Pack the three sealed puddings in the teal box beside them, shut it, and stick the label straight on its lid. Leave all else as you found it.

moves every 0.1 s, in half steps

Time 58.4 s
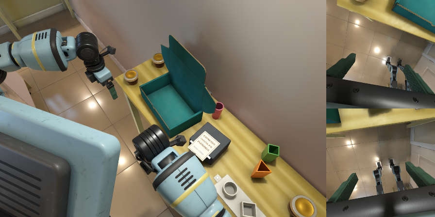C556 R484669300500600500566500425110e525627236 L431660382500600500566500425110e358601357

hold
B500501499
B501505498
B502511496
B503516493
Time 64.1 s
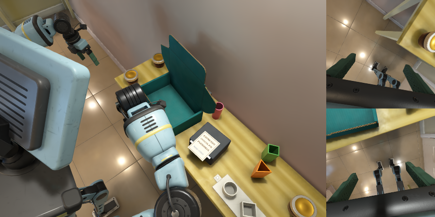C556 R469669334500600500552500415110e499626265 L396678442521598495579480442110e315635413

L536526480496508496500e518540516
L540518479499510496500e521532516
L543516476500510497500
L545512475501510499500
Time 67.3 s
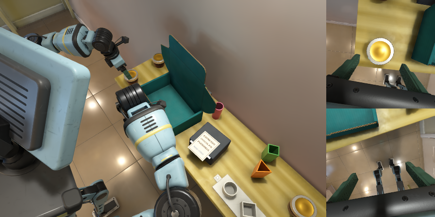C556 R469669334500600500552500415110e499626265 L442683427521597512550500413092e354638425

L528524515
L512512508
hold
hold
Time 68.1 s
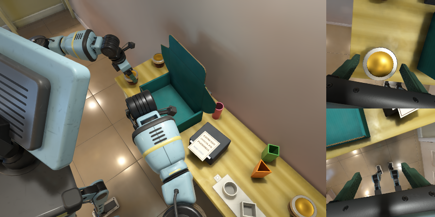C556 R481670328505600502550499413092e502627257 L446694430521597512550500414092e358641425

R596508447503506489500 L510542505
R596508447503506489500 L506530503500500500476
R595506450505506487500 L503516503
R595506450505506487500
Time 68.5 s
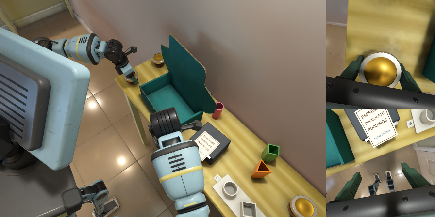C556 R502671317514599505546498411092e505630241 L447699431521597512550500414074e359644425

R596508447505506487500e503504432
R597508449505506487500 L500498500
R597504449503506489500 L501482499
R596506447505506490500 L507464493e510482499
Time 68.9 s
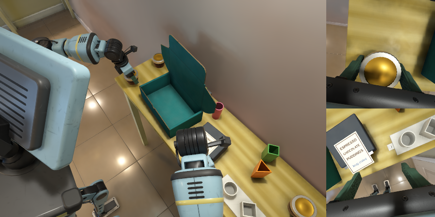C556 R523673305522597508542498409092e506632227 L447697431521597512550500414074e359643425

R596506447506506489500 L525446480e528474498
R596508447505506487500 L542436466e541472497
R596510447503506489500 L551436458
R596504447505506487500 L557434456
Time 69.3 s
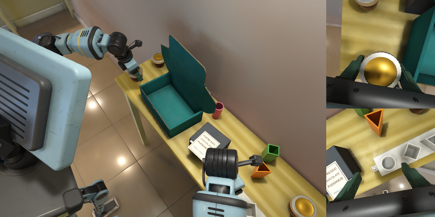C556 R544674293530595510537498407092e505635216 L457684423521597512550500413074e368638425

R596504447505506487500 L560440450
R594508449505506487500e495506477 L560450444
R595508450505506487500e496504484 L561468436
R597510451505506487500e499506493 L559484429
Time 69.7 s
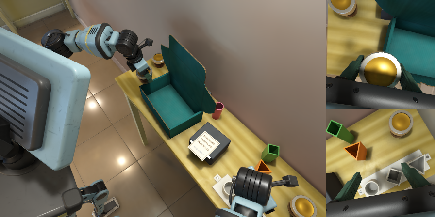C556 R565676282539591512533498406092e503637211 L470675410520597512550500414074e383632421

R596520460506506489500 L557500426
R598526467506506489500 L552512427
R599534474505506487500 L539516439
R596534480505506487500 L529506457
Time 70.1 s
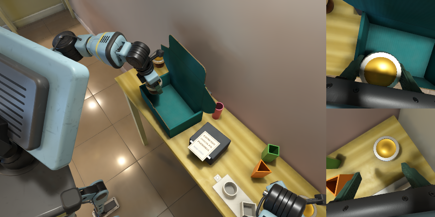C556 R587682274547587513528499404092e504640214 L480677396520597512550500414074e396631415

R578528485505504490500 L514502479
R557522491503504492500 L503500494
R530512497
hold
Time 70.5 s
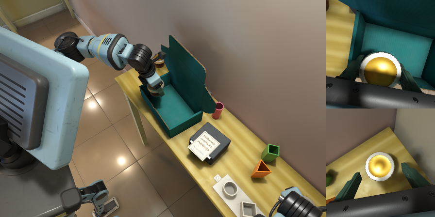C556 R598686272551585514526500403092e506644221 L481677394521597512550500413074e398631414

R500498503
hold
R501502501 L500502500
R511514506 L497520500
R522528509 L496542501
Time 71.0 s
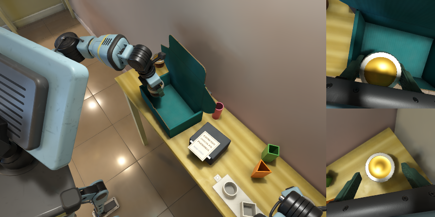C556 R599687273551585514526500403092e506644223 L481679394521597512550500413074e398632414

R528540512 L496562501
R528544510 L497570500e497528506
R522536507 L499558501e500520503
R514524503500500500476 L499540501
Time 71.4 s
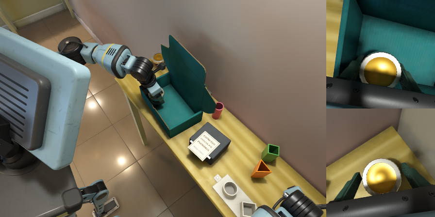C556 R605696275551585514526500403092e507649234 L481693394520597512550500414074e398639415

R507510502 L499526499
L499522499500500500511
L500510500
L500504500
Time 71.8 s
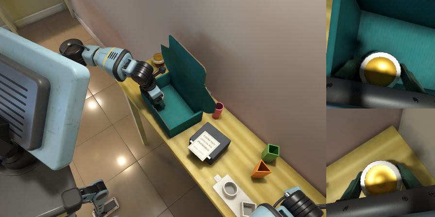C556 R606697275551585514526500403074e507649236 L481698394521597512550500414085e398641415

hold
R500496500
R492478497
R480456496 L499496499
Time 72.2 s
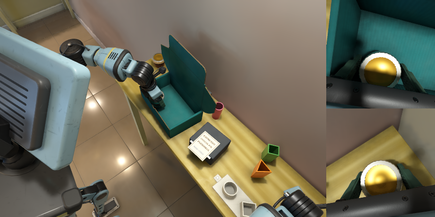C556 R605696275551585514526500403074e507649234 L481698394521597512550500414085e398641415

R460438504500498500500 L499476499
R437432517 L497452500
R424440532500496500500 L497428506
R415454546500494500500 L495412515500500500507e492458500
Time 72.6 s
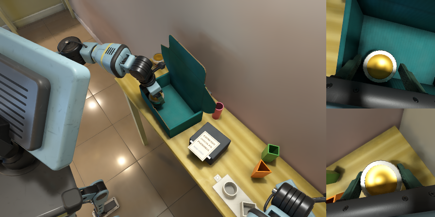C556 R593683278551585514528500404074e506643221 L480688395521597512550500413085e397637415

R410462553501494501500 L492432548e479466506
R409462554501494501500e494476479 L488466584
R410460556500494500500 L485490604
R410460556500494500500 L484492607
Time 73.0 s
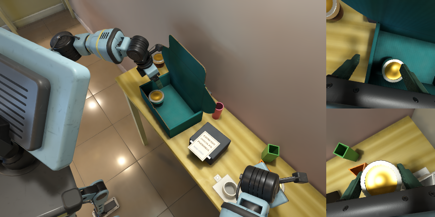C556 R573675290551585517532500405074e505638216 L478679410521597512550500413092e392633418

R410462556501494501500 L486494606
R411466557501494501500 L486494603
R414474566500494500500 L490498604e494498503
R418482573500494500500 L496504605
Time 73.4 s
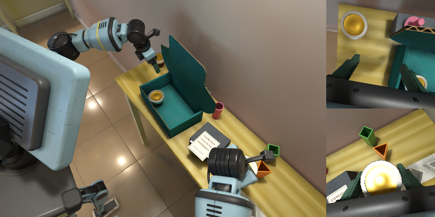C556 R556669300550585519535500407074e505635219 L476677430521597512550500413092e388634419

R425494578499494501500e505484553 L507514599
R429504579500494503500 L518528593
R432510582501494501500 L523532574
R433512584500494500500 L523532552
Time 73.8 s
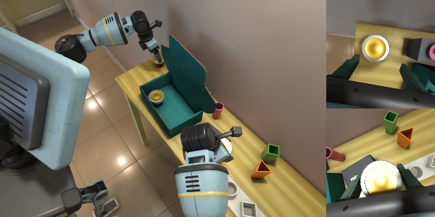C556 R538669320548585521540500408074e506633232 L478682454521597511550500413092e397637415

R432510585500494500500 L516518529
R430510584500494500500
R430510584500494500500
R430510584501494499500
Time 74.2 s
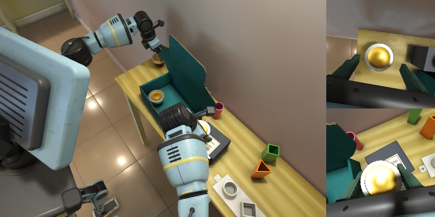C556 R525671336548585523543500410074e505633250 L480685458521597512550500414092e402638413

R430512584503494500500
R430512584501494501500
R432510585500494500500
R432510582500494500500
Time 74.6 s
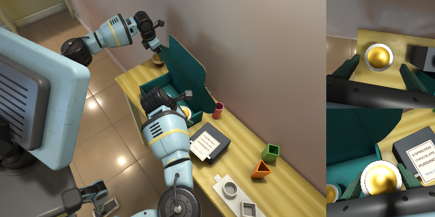C556 R508674357547585525548500412074e499633268 L480685457521597512550500414092e402638413

R442508570500494500500
R455506552
R475502529
R491500511
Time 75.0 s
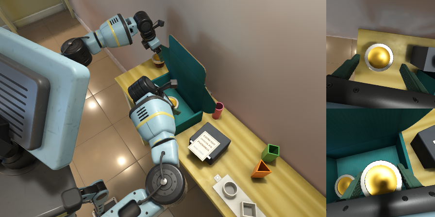C556 R498676369546585526550500413074e492634280 L480685457521597512550500414092e402638413

R500498500
R501498499500498500500
L500500500
hold
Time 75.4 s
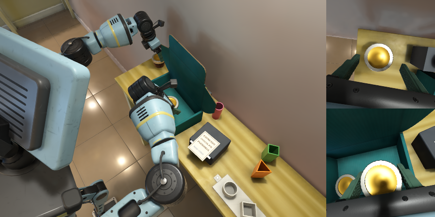C556 R498676370546585527551500414074e492634280 L480685457521597512550500414092e402638413

R499498499
R499514499 L503516503
R499536499 L505534509
R499558499 L508550512
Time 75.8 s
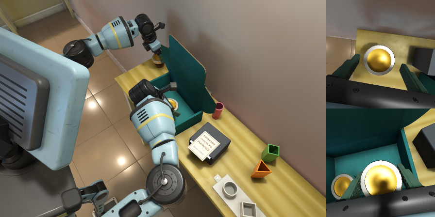C556 R498682369546585527551500414074e493636280 L481690459521597512550500414092e403640412

R499568499 L510554510
R499560499 L510546507
R499544499 L507532505500500500476
R499528499 L503518500
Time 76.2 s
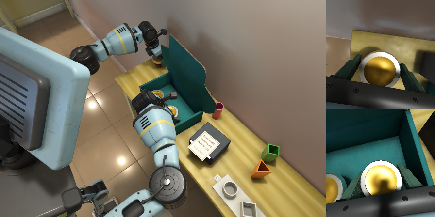C556 R498694369546585527551500414074e493643280 L483699460521597512550500414079e408645409

R500524500500500500511 L500506500
R500512500
hold
hold
R500502500 L500500500
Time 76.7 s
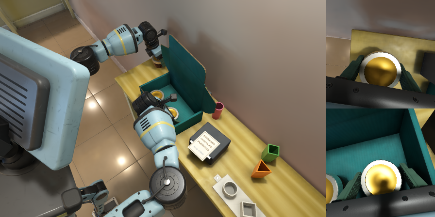C556 R498696369546585527551500414085e493644280 L483699460521597512550500414074e408645409

L499484499
R500500500 L496464496
R499486499 L489446483
R499468499 L479440468e443466536
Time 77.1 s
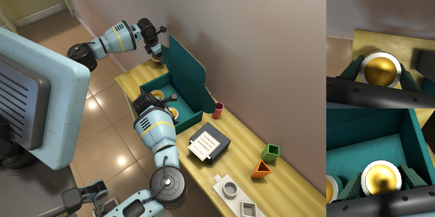C556 R498695369546585527551500414085e493644280 L482693458521597512550500414074e404643412

R497456500 L470442459e435466536
R497432497 L465438448e436468531
R505410493501498501515 L469434434e440468523
R523404487503490506500 L488444419e464470511
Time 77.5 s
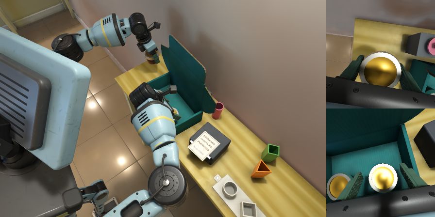C556 R498681369545585527551500414086e494636279 L475680447521597512550500414074e390635419

R542412480502482511500 L512462407
R556420478504478513500 L534484404
R559420478505476514500 L549494406
R558422477505476514500 L552504409500500500500
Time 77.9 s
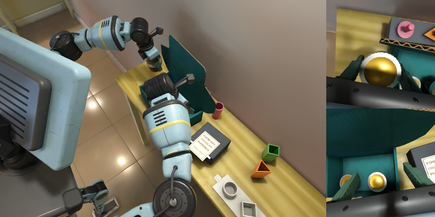C556 R509662364532588536564508423100e498630269 L481675427521597512550500414074e393633417

R558422477504476513500 L552504409e549496474
R559424481504476513500 L552502409e551490469
R561432490505476514500 L552504409e552490465
R558458504504480513500 L552506409
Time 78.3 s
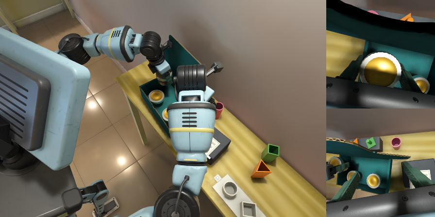C556 R522645360515589544575519437100e498626266 L492676406521597512550500414074e405631410

R546480515501484507500 L549502411
R526498514500492503500 L540502428
L529502449
R500500500501500499500 L515500472
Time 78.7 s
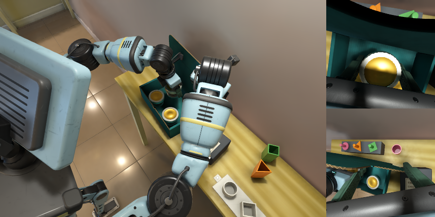C556 R528643362508589545579522443100e495624272 L501677391521597512550500414074e415632401

hold
hold
L499498501
L499502499
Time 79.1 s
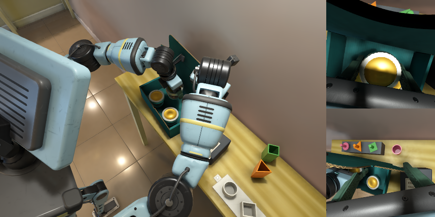C556 R528643362508589546579522443100e495624272 L502677389521597512550500413074e416632401

L499520499
L499542499
L499562499e495524507
L500570500e497528506
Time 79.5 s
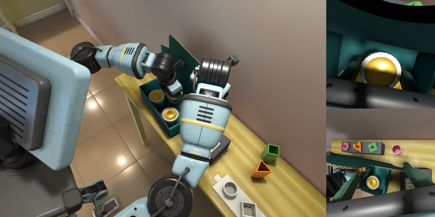C556 R528643362508589546579522443100e495624272 L502684389521597512550500414074e416636402

L500562500e500528503
L499544499
L499528499
L499522499500500500511
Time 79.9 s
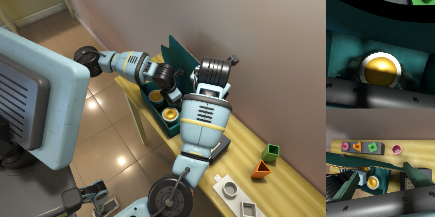C556 R528643362508589546579522443100e495624272 L501697389521597512550500414074e416641402

L500510500
L500502500
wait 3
L500498500
L499480499
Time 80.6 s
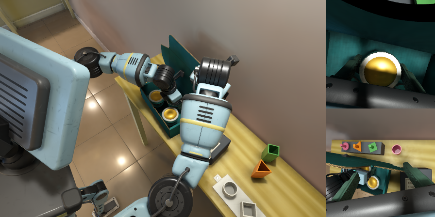C556 R528643362508589546579522443100e495624272 L501698389521597512550500414085e416641402

L499456499
L499428501
L494412505499500499515e491456502
L488410519499506496500e477456513
